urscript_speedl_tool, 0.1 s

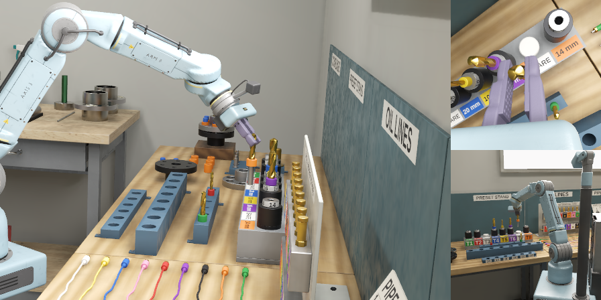R 78 312 1674, 63 71 -32, -45 0 -89, 13. Base. Camera 563, 1 20 98, 100 -6 0

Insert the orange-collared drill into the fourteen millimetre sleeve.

speedl(in_tool([0.143, 0.131, 0.097, 0.00, 0.00, 0.00]), a=5)
rq_move(255)
set_base([0.000, 0.000, 0.00])
